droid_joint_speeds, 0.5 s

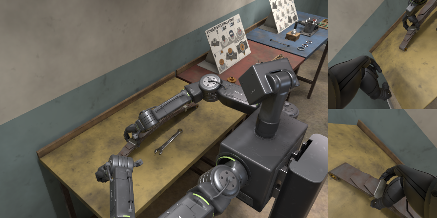R joints 92 1 -111 72 59 -61 84, 601 77 71, 0 0 -100, 100 3 0, 51, tips 12 3 104, 20 66 105, 5 66 105, -9 36 47, -18 35 43. L joints 121 92 -120 132 67 -61 40, 430 334 162, 0 0 -100, -100 10 0, 18, tips 14 -18 91, 14 -61 92, 6 -36 62, -8 -34 55, -18 -33 50. Torso joints 740. Base. Camera -175 727 1038, 53 -59 -61, -74 -67 1

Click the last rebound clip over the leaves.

[0.21, 0.10, 0.11, 0.26, 0.13, -0.18, 0.02, 0.17, 0.001, -0.006, 0.000, 0.000, 0.023, 0.000, 0.000, 0.023, 0.000, 0.001, -0.004, 0.012, -0.001, -0.002, 0.008, 0.00, 0.00, 0.00, 0.00, 0.00, 0.00, 0.00, 0.78, 0.000, 0.000, 0.000, 0.000, 0.000, 0.000, 0.000, 0.000, 0.000, 0.000, 0.000, 0.000, 0.000, 0.000, 0.000, -0.001, 0.000, 0.000, 0.000]
